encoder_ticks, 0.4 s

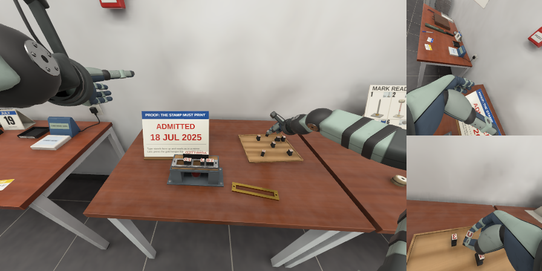R joints 138 50 36 86 40 3 1, 642 -382 82, 40 37 -83, 70 -71 2, 3, tips 13 29 104, 13 52 105, 6 36 56, -8 34 50. L joints 170 31 69 109 81 -6 93, 478 159 381, 86 -46 -22, -34 -84 42, 81, tips 13 10 103, 18 -89 104, 3 -89 105, -11 -90 102. Torso joints 529. Base. Camera 140 -9 475, 79 -8 -61, -10 -100 0
3619,2614,2452,3027,2500,2084,2063,3,13,29,104,13,52,105,6,36,56,-8,34,50,3981,2401,2828,3288,2968,1977,3105,81,13,10,103,18,-89,104,3,-89,105,-11,-90,102,529,0,0,2048

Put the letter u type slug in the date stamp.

3721,2624,2511,3212,2574,2113,2100,0,14,40,100,15,41,102,6,38,52,-8,35,47,3981,2401,2828,3287,2967,1977,3104,81,13,10,103,18,-89,104,3,-89,105,-11,-90,102,528,0,0,2048
